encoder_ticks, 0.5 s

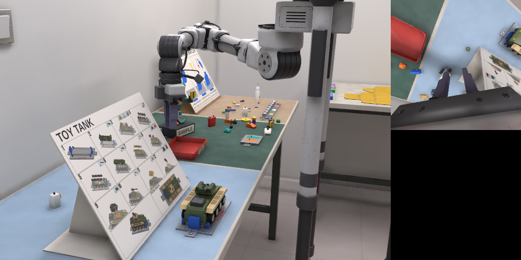R joints 38 97 -84 137 -80 85 -125, 517 182 158, -2 6 -100, -69 72 6, 30. Torso joints 654. Base. Camera 5 1373 520, 33 -90 -28, -94 -34 1
2484,3154,1091,3605,1133,3015,626,30,654,0,0,2048

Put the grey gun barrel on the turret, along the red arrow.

2687,3141,1098,3501,1155,3037,594,30,654,0,0,2048
